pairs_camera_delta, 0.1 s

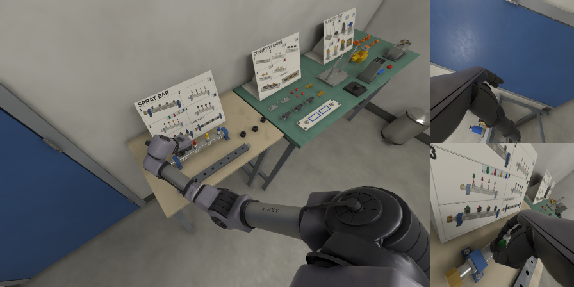R -161 36 839, 0 56 83, 44 -74 50, 16, tips 14 25 124, 22 68 125, 5 45 62, -12 43 56, -28 40 51. L -500 541 511, -66 56 50, 66 75 3, 96, tips 15 12 123, 26 -105 124, 5 -106 125, -16 -106 122, -40 -102 103. Base. Head -53 56. Camera 1655, 0 -56 -83

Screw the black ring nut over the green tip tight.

R: position x=+1 y=-1 z=+2 rotation rx=+0.0 ry=-15.2 rz=-22.2 grip=+1 thumb thumb_x=+0 thumb_y=+0 thumb_z=+0 index index_x=+0 index_y=+0 index_z=+0 middle middle_x=+0 middle_y=+0 middle_z=+0 ring ring_x=+0 ring_y=+0 ring_z=+0 little little_x=+0 little_y=+0 little_z=+0 | L: position x=+0 y=+0 z=+0 | base forward=+0 left=+0 turn_left=+0.0
